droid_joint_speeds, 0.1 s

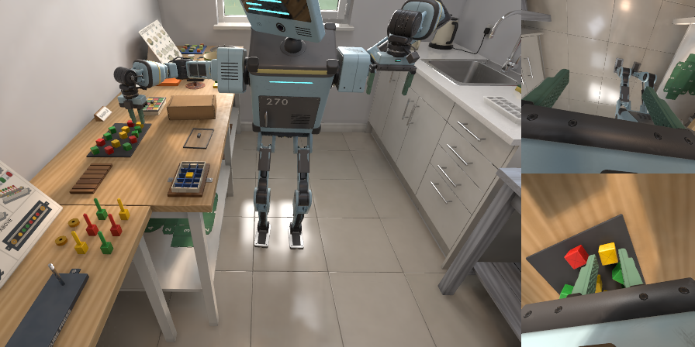R joints -46 48 84 103 -99 100 -22, 125 -693 42, -2 1 -100, 12 99 1, 32. L joints 30 129 26 122 -43 90 -140, 332 320 299, 0 0 -100, 0 -100 0, 110. Torso joints 395. Base. Camera 1331 -51 675, -80 -5 -60, -6 100 1

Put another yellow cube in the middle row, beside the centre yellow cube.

[0.01, -0.02, -0.05, 0.01, -0.02, -0.04, -0.01, 0.74, 0.00, 0.00, 0.00, 0.00, 0.00, 0.00, 0.00, 0.00, 0.000, 0.000, 0.000, 0.00]
